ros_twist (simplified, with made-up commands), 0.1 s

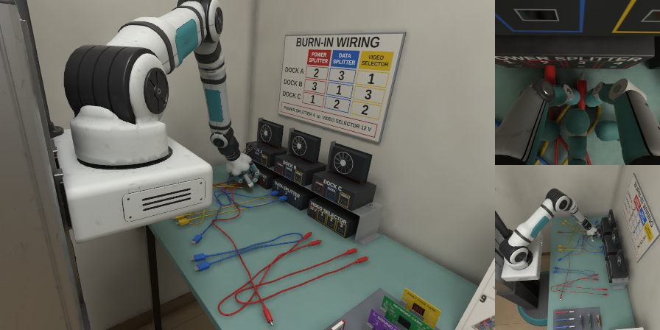R 597 374 820, 54 1 -84, -67 -60 -43, 22, tips 0 -8 142, 16 5 140, 16 22 108, 12 -17 93, -25 -8 108. Base. Camera -40 -470 1305, 55 75 -36, 82 -58 6

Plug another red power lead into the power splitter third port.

twist: {linear: {x: 0.025, y: -0.001, z: -0.004}, angular: {x: 0.00, y: 0.00, z: 0.00}}
gripper: {position: 0.018}
thumb: {thumb_x: 0.000, thumb_y: 0.000, thumb_z: 0.000}
index: {index_x: 0.000, index_y: 0.000, index_z: 0.000}
middle: {middle_x: 0.000, middle_y: 0.000, middle_z: 0.000}
ring: {ring_x: 0.000, ring_y: 0.000, ring_z: 0.000}
little: {little_x: 0.000, little_y: 0.000, little_z: 0.000}
cmd_vel: {linear: {x: 0.000, y: 0.000}, angular: {z: 0.00}}
